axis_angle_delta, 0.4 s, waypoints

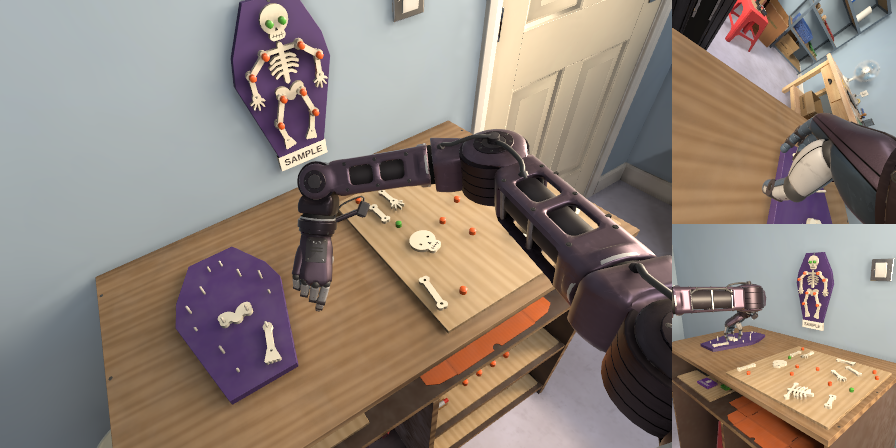R 443 -388 77, 22 2 -98, -9 100 0, 25, tips 12 13 105, 13 65 105, 6 37 62, -8 34 55, -18 33 50. Base. Camera 296 8 640, 17 -70 -69, -99 -10 -13

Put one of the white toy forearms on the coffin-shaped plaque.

position: 0.0 0.0 0.0; rotation: 0.36 -0.93 -0.04 0.1; gripper: 2.5; thumb: 0.0 0.0 0.0; index: 0.0 0.0 0.0; middle: 0.0 0.0 0.0; ring: 0.0 0.0 0.0; little: 0.0 0.0 0.0
base: -6.6 -7.2 0.0
